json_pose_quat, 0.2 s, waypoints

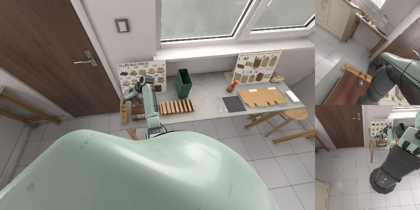R 364 465 885, -1 2 -100, -59 80 2, 82, tips 19 -13 147, 19 125 148, 8 53 89, -13 48 79. Base. Head 34 60. Camera 85 38 1661, 42 28 -86, 56 -83 0
{"arm": {"position": [0.364, 0.465, 0.885], "rotation": [0.002, 0.313, -0.950, -0.012], "gripper": 0.082, "thumb": [0.019, -0.013, 0.147], "index": [0.019, 0.125, 0.148], "middle": [0.008, 0.053, 0.089], "ring": [-0.013, 0.048, 0.079]}, "base": [0.000, 0.000, 0.000], "head": [0.600, 1.042]}

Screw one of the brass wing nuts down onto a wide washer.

{"arm": {"position": [0.363, 0.467, 0.890], "rotation": [0.006, 0.288, -0.958, 0.003], "gripper": 0.072, "thumb": [0.019, -0.003, 0.148], "index": [0.019, 0.120, 0.149], "middle": [0.008, 0.053, 0.090]}}
